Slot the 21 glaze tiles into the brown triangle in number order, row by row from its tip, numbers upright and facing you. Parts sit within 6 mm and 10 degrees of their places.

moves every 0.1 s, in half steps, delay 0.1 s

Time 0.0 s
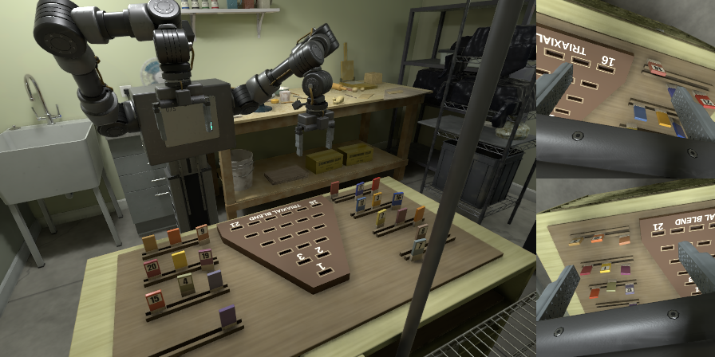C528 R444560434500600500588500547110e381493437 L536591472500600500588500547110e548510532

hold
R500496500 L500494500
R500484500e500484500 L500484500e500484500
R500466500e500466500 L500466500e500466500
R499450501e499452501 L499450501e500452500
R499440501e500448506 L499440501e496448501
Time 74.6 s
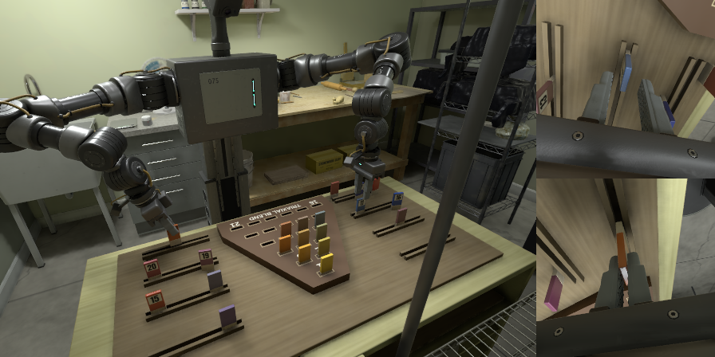C528 R429623412533593515459500591007e348541408 L572620446500600500459500591029e598519491

R550472497
R579490494
R605496491
R625500492
R637500491500502500500e640494450
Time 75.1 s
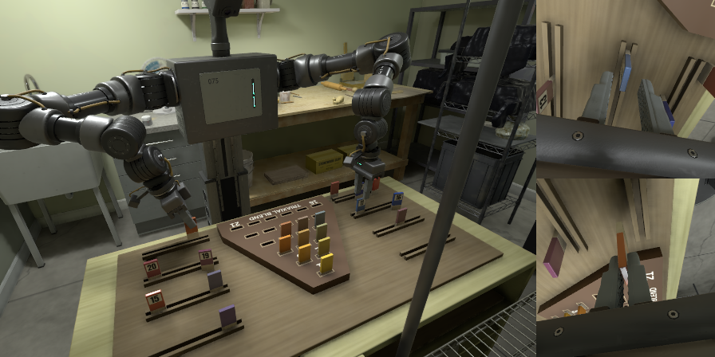C528 R446618411533593515458500591007e362537400 L572620446500600500459500591029e598519492

R647498492
R646498491
R642500492
R630500492
R606500493
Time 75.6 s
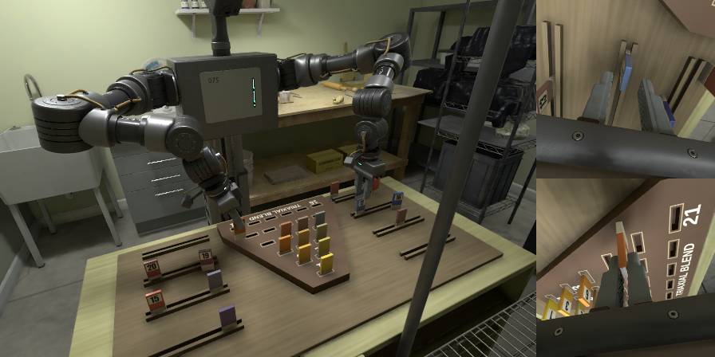C528 R481618408532593515459500591007e396537391 L572620446500600500459500591029e598519491

R582498494500502500500
R551502496e551496501
R528506498
R510514499
R501516499
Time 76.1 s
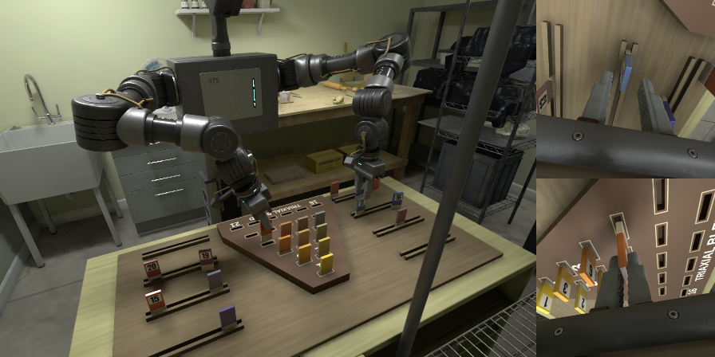C528 R496619407532594515460499592007e415538391 L572620446500600500459500591029e598519491

R499512499
R500504500
hold
hold
hold
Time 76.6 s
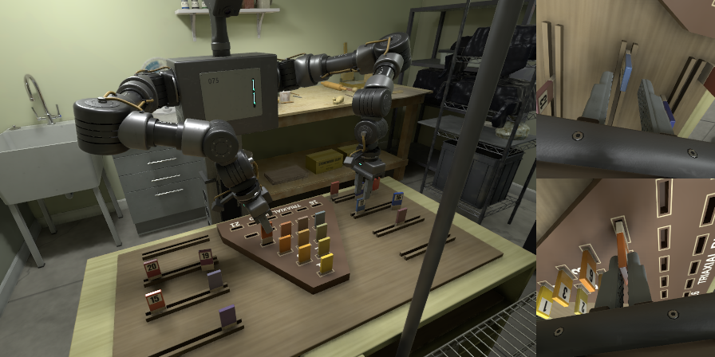C528 R496621407532594515460500592007e415539391 L572620446500600500459500591029e598519491

R500502500499500499500 L500504500
R500504500 L500510500500502500500
R501508501500500497500 L501520501500504500500
R503510503 L501528501499504499500
R501514501 L501532501499504499500
R500514500 L500530500
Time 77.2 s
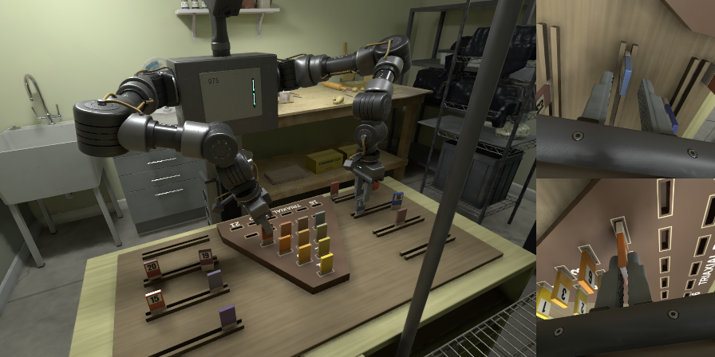C528 R497622407534593514460500592007e415541391 L572623446500600500461500592029e598521491

R500516500 L500524500
R500512500 L500516500500500500477
R500508500 L499508501
R500506500500500500515 L499504501
R500504500
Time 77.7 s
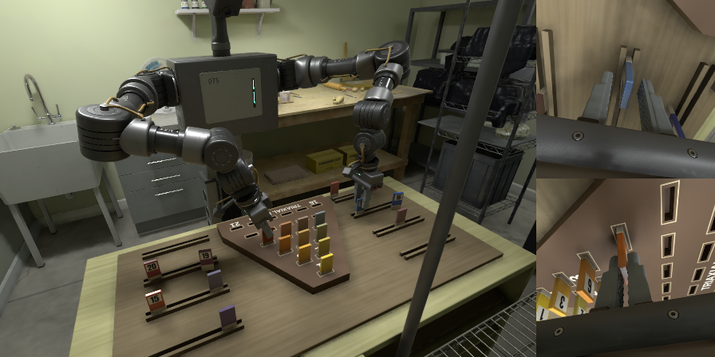C528 R497625407534593514460500592007e415543391 L572628446500600500462500593024e598525490

R500506500
hold
R500500500
R500488500 L500490500500500500497
R500476500 L499478501500496500500
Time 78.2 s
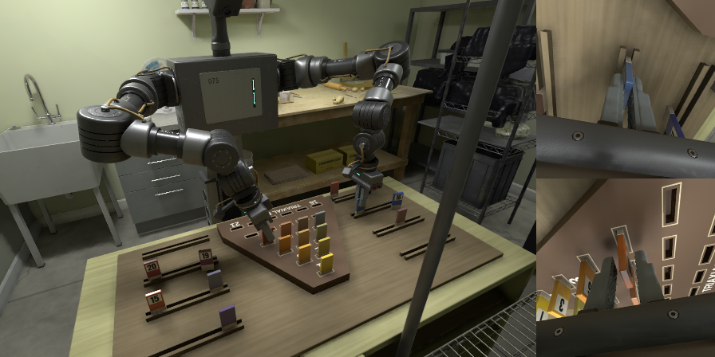C528 R497626407534593514460500592022e415543391 L572628446500600500462500593007e598525490

R499456499 L494460500500488500500
R493442496499500501500 L490450498500474500500
R482444481497500503500 L482456495500456500500
R467460465497500506500 L475474497500438500500
R449480441497500511500e473464498 L466490493500422500500e489498486
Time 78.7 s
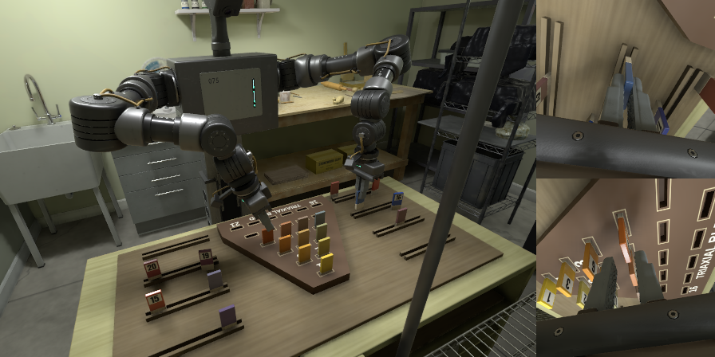C528 R496616406533593513460501592022e413537391 L570620446500600500448500585006e598520491

R434492422495500515500e472468499 L463498491500408500500
R419500403492500518500e470470501 L459500489500400500500
R411500397492500518508e467474501 L459500492500398500500
R411502400492500518500 L458500493500398500500
R420504410494500517500 L459498492500398500500
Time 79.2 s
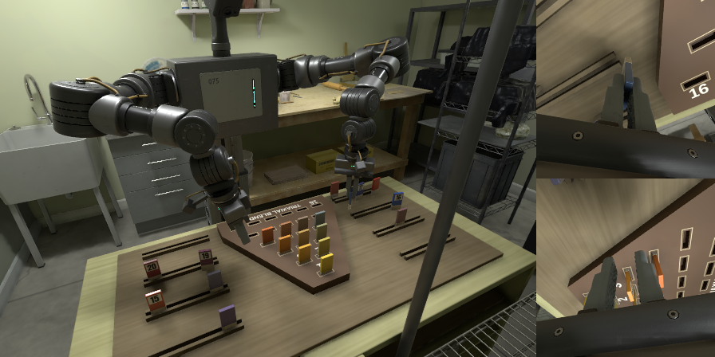C528 R479614387522597509460500592026e406529391 L561619444500600500404500527006e595521486

R438516429494500514500 L459500492500398500500
R455526446494500511500 L461500493500398500500
R474530470 L461500493500398500500e485512478
R486524485 L461500493500398500500e479506475
R496514496499500501500 L459500492500396500500e474492472
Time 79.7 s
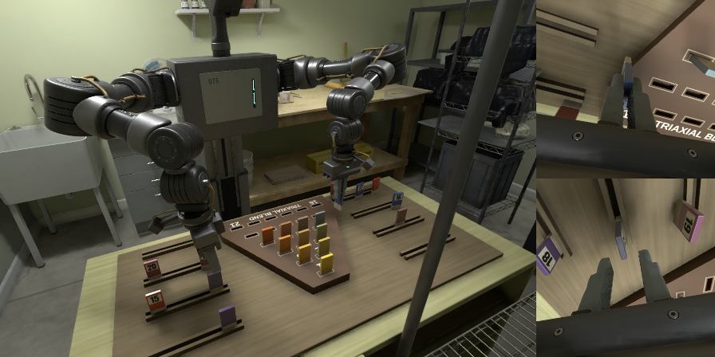C528 R465618371512599505460500592030e404529391 L552619442500600500416500445006e591525481

L459500492500398500500e470488471
L459498492500398500500e477498475
L461500493500400500500e477510475
L463500493500406500500e479508478
L466500493500414500500e472492477
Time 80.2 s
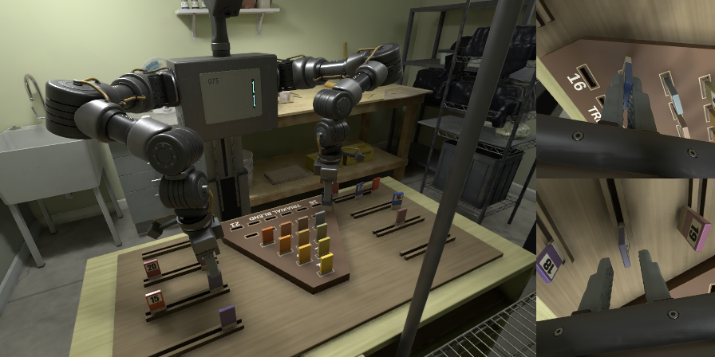C528 R464620370511599505460500592030e404530391 L542619440500600500486500401006e585525475

L473500495500432500500e478486482
L480502497500450500500e486494488
L489510500500470500500e493506493
L494514500500484500500
L500512500
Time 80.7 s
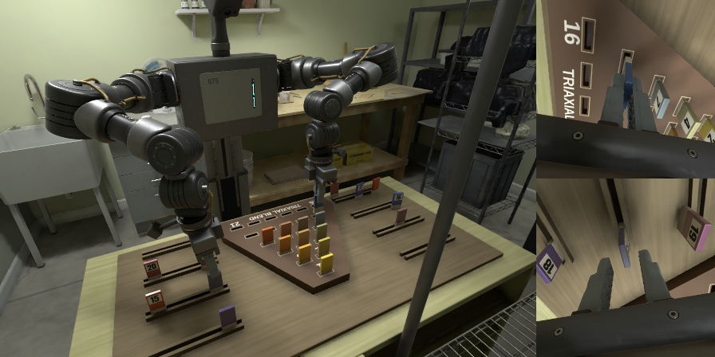C528 R464620370511599505460500592030e404530391 L536619439500600500538500407006e581524471

L500504500
hold
hold
hold
R500504500 L500502500499500501500
R501510501 L501504499
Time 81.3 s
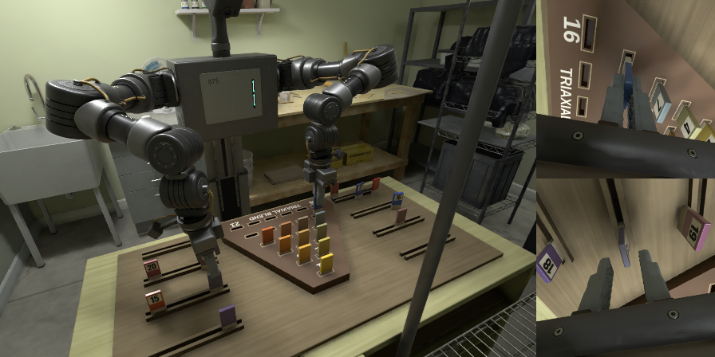C528 R465620370511599505460500592030e404530391 L536621439500600500540500408006e580525470

R501520501 L500508500
R503526500 L500510500499500501500
R501530499 L499514501
R500530500 L501514501
R500524500 L500516500
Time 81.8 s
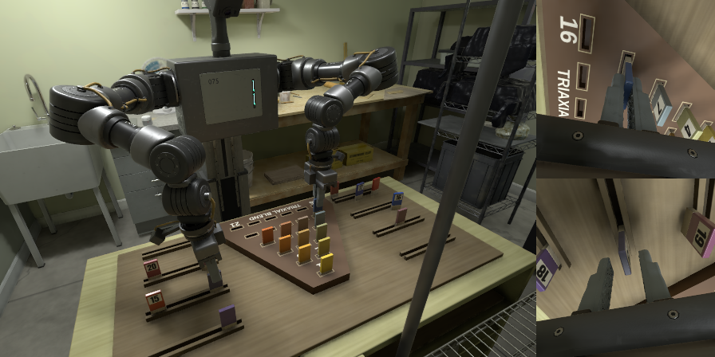C528 R465624370511599505460500592030e405533391 L536623439499600499540499408006e581527471

R500516500500500500476 L500514500
R500508500 L500510500
R499506501 L499506501500500500516
L499504501
hold
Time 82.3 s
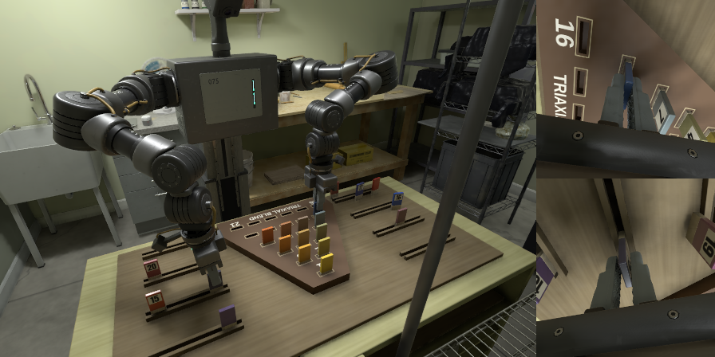C528 R465628370511599505460500592007e406536391 L536626439499600499540499408008e581529470

L500502500
R500498500
R500490500 L500490500
R501476501 L500478500
R503452503e496466501 L503460500
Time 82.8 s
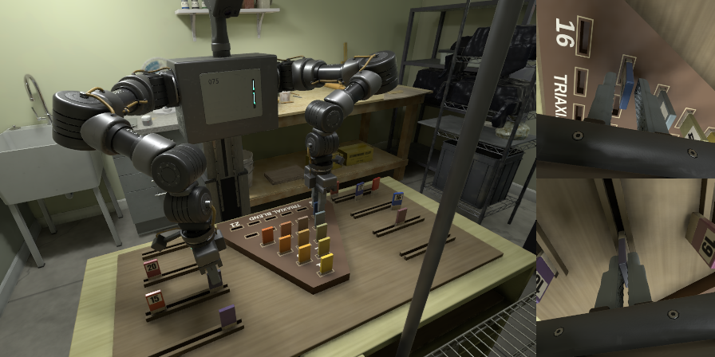C528 R465627370511599505460500592007e406536391 L536625439499600499540500408022e581529470

R506430506e494452503 L508452500
R517412517e500442506 L526458498
R530410535e510444507 L547476494
R550422555e525450509 L577490488
R567438571e542458510 L604498484500498500507
